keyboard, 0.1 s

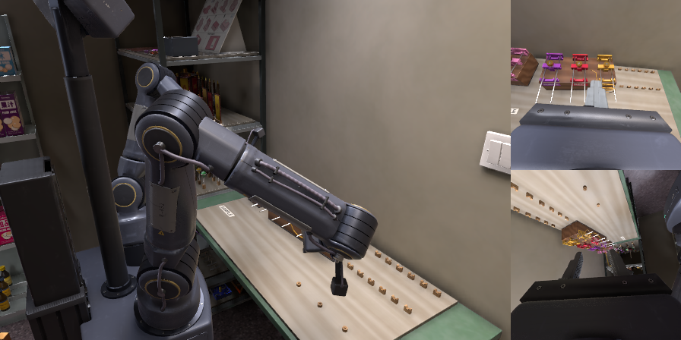R 139 440 659, -2 62 79, -100 1 -3, 50. L 70 424 980, 72 56 41, 50 0 -87, 0. Base. Camera 1522, -1 37 93, 100 2 0

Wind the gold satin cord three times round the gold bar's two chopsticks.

L> d1 w1
